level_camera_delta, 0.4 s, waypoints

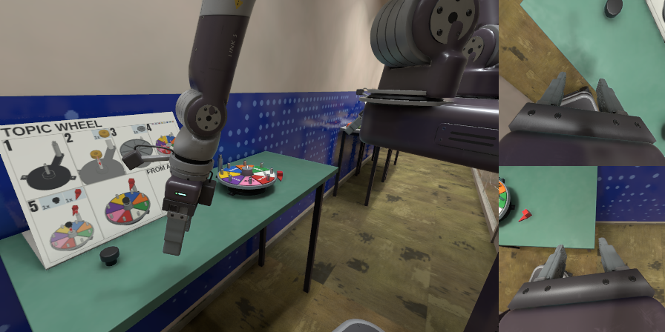R 439 174 1032, -55 78 28, 45 0 89, 62. L -121 261 368, -22 98 0, -2 0 100, 58. Base. Camera 361, 1 32 95, 100 -3 0

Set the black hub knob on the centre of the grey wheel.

R499500500500500500500 L421507486497528474500 B500500500
